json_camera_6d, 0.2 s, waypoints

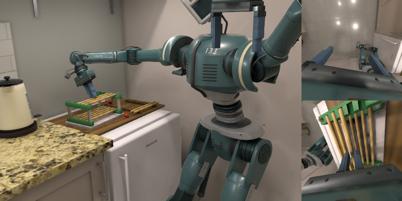R -291 -26 1606, 42 91 -2, -72 34 61, 15. L 194 -128 733, 4 96 27, -56 -20 81, 110. Base. Camera 535, -4 -96 -27
{"right": {"position": [-0.291, -0.026, 1.606], "rotation": [-0.558, 0.243, -0.793, -0.717, 0.340, 0.609], "gripper": 0.015}, "left": {"position": [0.194, -0.128, 0.733], "rotation": [-0.830, 0.181, -0.528, -0.557, -0.202, 0.806], "gripper": 0.110}, "base": [0.000, 0.000, 0.000]}

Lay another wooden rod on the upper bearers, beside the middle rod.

{"right": {"position": [-0.286, -0.057, 1.603], "rotation": [-0.562, 0.248, -0.789, -0.712, 0.341, 0.614], "gripper": 0.015}, "left": {"position": [0.195, -0.129, 0.733], "rotation": [-0.830, 0.181, -0.528, -0.557, -0.202, 0.805], "gripper": 0.110}, "base": [0.000, 0.000, 0.001]}
